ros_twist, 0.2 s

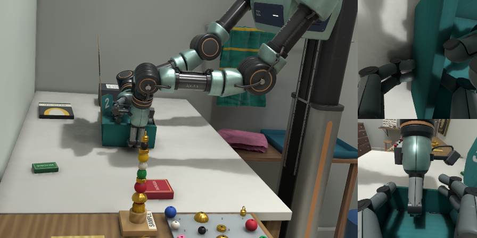R 547 79 894, 1 96 -27, 99 3 13, 76, tips 0 -48 145, 12 45 147, -12 46 147. L 548 85 820, 5 -38 -93, -3 -93 37, 8, tips 0 13 129, 12 -11 131, -12 -12 132. Base. Camera 759 1385 1270, -25 -93 -27, -97 23 11

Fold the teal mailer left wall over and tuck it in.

right_twist: {linear: {x: -0.003, y: -0.003, z: -0.031}, angular: {x: 0.00, y: 0.00, z: 0.00}}
right_gripper: {position: 0.075}
right_thumb: {thumb_x: 0.000, thumb_y: 0.000, thumb_z: 0.000}
right_index: {index_x: 0.000, index_y: 0.000, index_z: 0.000}
right_middle: {middle_x: 0.000, middle_y: 0.000, middle_z: 0.000}
left_twist: {linear: {x: 0.000, y: 0.001, z: -0.008}, angular: {x: 0.00, y: 0.00, z: 0.00}}
left_gripper: {position: 0.000}
left_thumb: {thumb_x: 0.000, thumb_y: -0.006, thumb_z: 0.000}
left_index: {index_x: 0.000, index_y: 0.005, index_z: -0.003}
left_middle: {middle_x: 0.000, middle_y: 0.005, middle_z: -0.002}
cmd_vel: {linear: {x: 0.000, y: 0.000}, angular: {z: 0.00}}
